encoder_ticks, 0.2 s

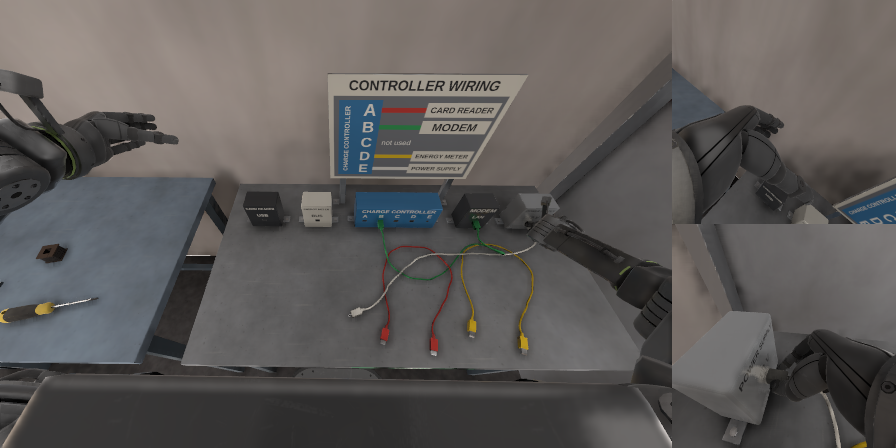R joints 45 60 -76 58 22 -39 155, 557 -604 48, 66 0 -75, -12 -99 -11, 6, tips 13 27 104, 13 52 106, 5 38 53, -9 36 47, -18 35 42. L joints -10 74 30 141 52 -64 121, 468 292 432, 62 -64 -45, -67 -73 11, 81, tips 13 10 103, 18 -89 104, 3 -89 105, -11 -90 102, -24 -88 86. Torso joints 824. Base. Camera 125 0 663, 57 1 -82, 2 -100 0
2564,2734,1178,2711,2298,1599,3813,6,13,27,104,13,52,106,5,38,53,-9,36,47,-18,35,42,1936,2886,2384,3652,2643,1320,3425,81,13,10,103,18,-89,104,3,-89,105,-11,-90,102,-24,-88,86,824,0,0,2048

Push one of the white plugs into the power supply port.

2566,2770,1184,2769,2304,1573,3813,7,12,25,104,13,53,106,5,38,53,-9,36,47,-18,34,43,1935,2884,2387,3653,2643,1319,3423,81,13,10,103,18,-89,104,3,-89,105,-11,-90,102,-24,-88,86,824,0,0,2048
